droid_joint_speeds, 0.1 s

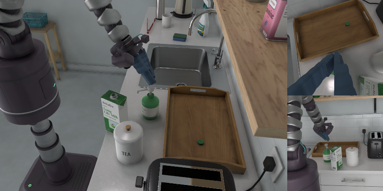R joints 7 11 -6 29 -36 -2 -132, 655 -65 216, 56 -10 -82, -16 -99 1, 0. Torso joints 374. Camera 728 -873 800, -10 77 -63, 99 13 0

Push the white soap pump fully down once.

[-0.05, 0.02, -0.15, 0.01, 0.16, -0.05, 0.15, 1.00, 0.000]
